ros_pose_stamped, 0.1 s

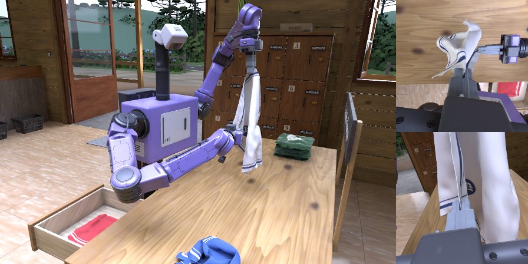R 393 81 1086, -21 97 -7, 98 21 0, 2. L 397 156 1332, 11 -1 -99, -3 -100 0, 2. Base. Camera 910 -903 1414, -56 77 -29, 80 60 2
right_pose: {position: {x: 0.3926, y: 0.0812, z: 1.0861}, orientation: {x: -0.459, y: -0.571, z: -0.428, w: 0.530}}
right_gripper: {position: 0.0018}
left_pose: {position: {x: 0.3972, y: 0.1556, z: 1.3316}, orientation: {x: 0.998, y: -0.015, z: 0.054, w: 0.002}}
left_gripper: {position: 0.0018}
base: {forward: 0.0000, left: 0.0000, turn_left: 0.000}

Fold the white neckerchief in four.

right_pose: {position: {x: 0.3956, y: 0.0645, z: 1.0989}, orientation: {x: -0.481, y: -0.586, z: -0.428, w: 0.492}}
right_gripper: {position: 0.0000}
left_pose: {position: {x: 0.4003, y: 0.1543, z: 1.3275}, orientation: {x: 0.998, y: 0.042, z: 0.040, w: 0.007}}
left_gripper: {position: 0.0000}
base: {forward: 0.0002, left: 0.0000, turn_left: 0.000}
